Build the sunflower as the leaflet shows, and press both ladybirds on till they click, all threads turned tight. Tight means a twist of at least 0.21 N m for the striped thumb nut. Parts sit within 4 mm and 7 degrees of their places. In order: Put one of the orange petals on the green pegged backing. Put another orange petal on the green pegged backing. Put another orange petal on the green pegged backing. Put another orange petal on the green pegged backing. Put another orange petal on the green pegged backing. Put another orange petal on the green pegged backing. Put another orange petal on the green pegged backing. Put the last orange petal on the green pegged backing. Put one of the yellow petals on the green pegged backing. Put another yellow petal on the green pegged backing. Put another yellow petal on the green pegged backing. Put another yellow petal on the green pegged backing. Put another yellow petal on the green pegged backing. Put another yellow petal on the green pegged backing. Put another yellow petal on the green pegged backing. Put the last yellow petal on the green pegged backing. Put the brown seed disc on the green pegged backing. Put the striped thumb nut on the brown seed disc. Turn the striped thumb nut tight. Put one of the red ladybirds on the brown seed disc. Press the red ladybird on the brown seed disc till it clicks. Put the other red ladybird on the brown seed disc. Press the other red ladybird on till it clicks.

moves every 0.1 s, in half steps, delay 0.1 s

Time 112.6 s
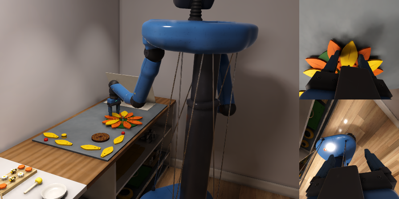C518 R593688698500600500591500541094e626629625 L441682711500600500570500572060e488630647

L500490500
L500476500
L496474488500504500500
L492484466500510500500
L486494439500516500506
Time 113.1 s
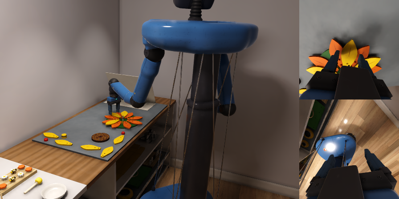C518 R593688698500600500591500541094e626629625 L441678711500600500571500571060e488630647

L481498414500524500500
L479498396500530500500
L482500384500534500500
L488502378500534500500
L492502376500534500500
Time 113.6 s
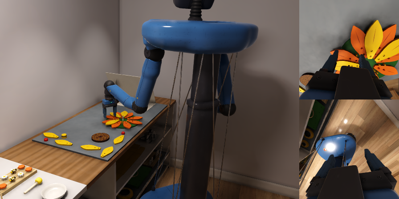C518 R592688698500600500591500541094e626629625 L436677686500600501585499552066e493635633

L495504376497532501500
L500504376497532501500
L504502377499532502500
L510502376499532502500
L514504376498532499500
